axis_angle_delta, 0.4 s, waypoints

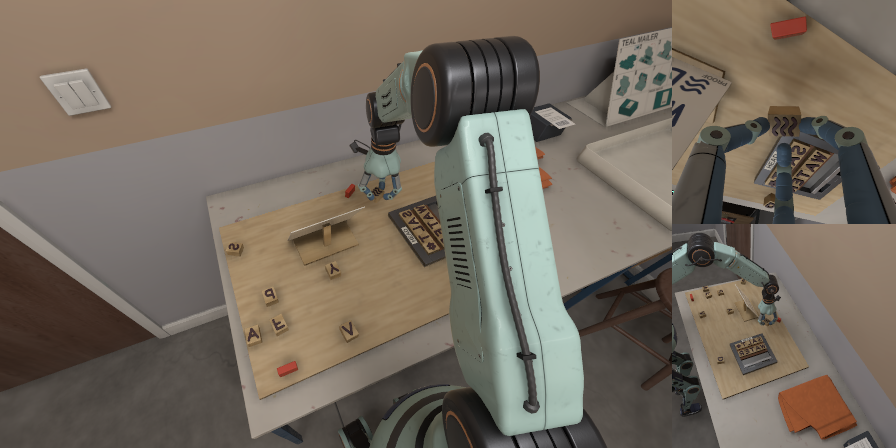R 533 -169 96, -6 -5 -100, -7 -100 5, 32, tips 0 -27 147, 23 14 147, -16 9 144. Base. Camera 41 180 711, 56 -25 -79, -40 -92 0

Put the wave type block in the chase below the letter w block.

position: -4.1 -10.2 -0.4; rotation: -0.04 0.01 -1.00 15.4; gripper: 1.7; thumb: 0.0 0.6 -0.2; index: -0.5 -0.8 -0.3; middle: 0.0 0.0 0.0
base: 0.0 0.0 0.0
